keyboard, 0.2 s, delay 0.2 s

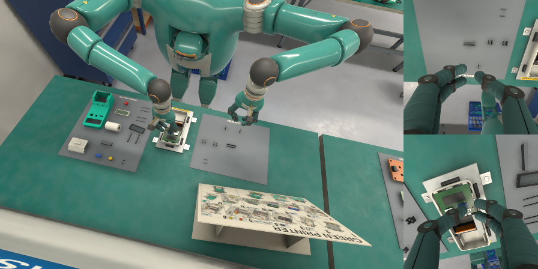R -91 703 382, 0 100 -1, -89 1 45, 11, tips 0 -14 146, 12 13 147, -12 14 146. L 188 594 373, 0 100 0, -98 0 20, 12, tips 0 15 146, 12 -14 147, -12 -14 147. Base. Camera 761, 7 89 46, 100 -8 0

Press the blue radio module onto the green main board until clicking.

R> r9 z9 thumb 0 6 -3
